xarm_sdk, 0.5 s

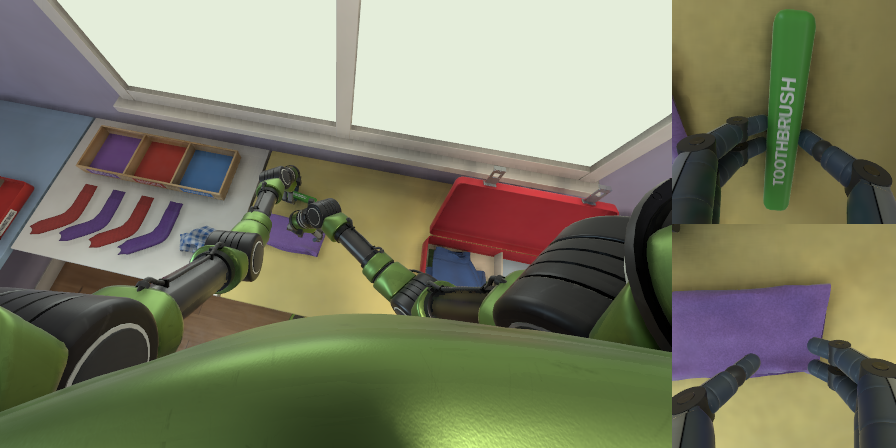R 417 64 68, 0 0 -100, -31 -95 0, 44, tips 0 -31 145, 12 30 147, -12 30 146. L 606 107 20, 0 0 -100, 90 -44 0, 25, tips 0 20 144, 12 -22 146, -12 -22 146. Base. Head -6 69. Camera 90 -5 1001, 36 -4 -93, -10 -100 0
right.set_servo_cartesian([417.4, 64.4, 67.9, 179.8, 0.0, -17.8])
right.set_gripper_position(297)
right.move_thumb(0.0, -31.2, 145.3)
right.move_index(11.5, 30.1, 146.8)
right.move_middle(-11.5, 29.7, 146.3)
left.set_servo_cartesian([606.0, 106.9, 20.2, 179.9, -0.1, 64.1])
left.set_gripper_position(169)
left.move_thumb(0.0, 20.5, 144.2)
left.move_index(11.5, -21.7, 146.0)
left.move_middle(-11.5, -21.8, 146.1)
base.move(0.0, 0.0, 0.0)
head.move(-5.6, 68.8)

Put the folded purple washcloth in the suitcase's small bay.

right.move_thumb(0.0, -31.3, 145.3)
right.move_index(11.5, 30.2, 146.8)
right.move_middle(-11.5, 29.9, 146.2)
left.set_servo_cartesian([606.2, 108.2, 31.1, 179.9, -0.1, 64.1])
left.set_gripper_position(63)
left.move_thumb(0.0, 0.5, 136.1)
left.move_index(11.5, -4.8, 140.1)
left.move_middle(-11.5, -3.7, 140.0)
base.move(0.1, 0.0, 0.0)
head.move(-5.5, 68.8)
